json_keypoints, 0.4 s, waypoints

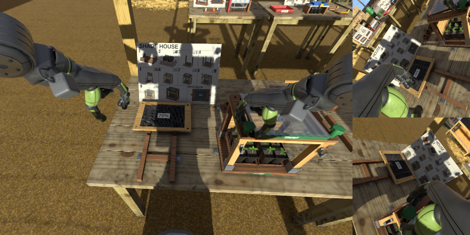R 383 -183 273, -2 -1 -100, 83 55 -2, 43, tips 15 18 125, 24 76 126, 6 75 125, -10 40 66, -21 39 60. L 383 176 318, 2 3 -100, -81 58 0, 44, tips 16 -17 124, 24 -76 125, 6 -76 125, -10 -40 66, -21 -39 60. Base. Head 2 48. Camera 100 3 608, 67 3 -74, 4 -100 0
{"right": {"points": [385.9, -182.5, 392.9, 357.3, -200.6, 273.6, 409.4, -165.9, 272.3], "thumb": [15.1, 17.9, 124.5], "index": [24.1, 75.8, 125.7], "middle": [6.2, 75.2, 125.2], "ring": [-9.9, 40.3, 66.2], "little": [-21.5, 39.1, 59.7]}, "left": {"points": [381.1, 172.0, 437.9, 357.2, 194.5, 318.1, 409.3, 157.3, 317.8], "thumb": [15.6, -16.8, 123.9], "index": [23.5, -75.7, 125.1], "middle": [5.9, -76.0, 124.9], "ring": [-10.2, -40.5, 65.6], "little": [-21.3, -38.5, 59.6]}, "base": [0.0, 0.0, 0.000], "head": [0.041, 0.833]}

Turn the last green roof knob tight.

{"right": {"points": [386.4, -182.1, 392.0, 374.7, -212.5, 272.4, 393.2, -153.0, 271.7], "thumb": [14.9, 18.0, 124.5], "index": [24.1, 76.2, 125.6], "middle": [6.0, 75.2, 125.1], "ring": [-10.0, 40.5, 65.7], "little": [-21.3, 39.1, 59.7]}, "left": {"points": [381.3, 172.1, 437.7, 357.4, 194.6, 317.9, 409.5, 157.3, 317.6], "thumb": [15.5, -17.0, 123.9], "index": [23.6, -75.8, 124.9], "middle": [5.9, -76.1, 124.9], "ring": [-10.3, -40.3, 65.2], "little": [-20.9, -38.6, 59.6]}}
